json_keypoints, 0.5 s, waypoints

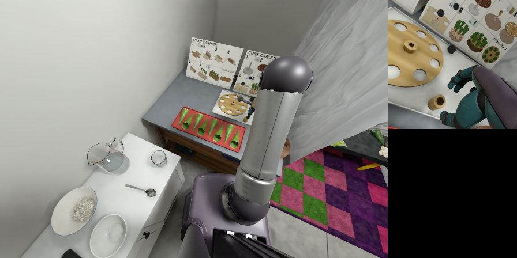R 596 -129 80, 0 0 -100, 91 -42 0, 46, tips 15 17 124, 24 77 125, 6 78 125, -10 40 66, -22 40 59. Base. Head 8 58. Camera 11 164 760, 52 7 -85, 14 -99 0
{"arm": {"points": [595.1, -128.8, 200.0, 565.5, -115.5, 79.8, 625.5, -142.9, 80.1], "thumb": [14.7, 16.5, 124.2], "index": [23.9, 77.3, 125.5], "middle": [6.2, 77.6, 125.2], "ring": [-10.3, 39.6, 66.2], "little": [-21.6, 39.6, 59.3]}, "base": [0.0, 0.0, 0.000], "head": [0.141, 1.012]}

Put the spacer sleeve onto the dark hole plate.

{"arm": {"points": [597.8, -124.3, 162.6, 568.6, -110.8, 42.4, 628.6, -138.0, 42.8], "thumb": [14.8, 16.3, 124.3], "index": [23.9, 77.5, 125.5], "ring": [-9.9, 39.7, 65.7], "little": [-21.0, 39.7, 58.6]}, "base": [0.0, -0.1, 0.000]}
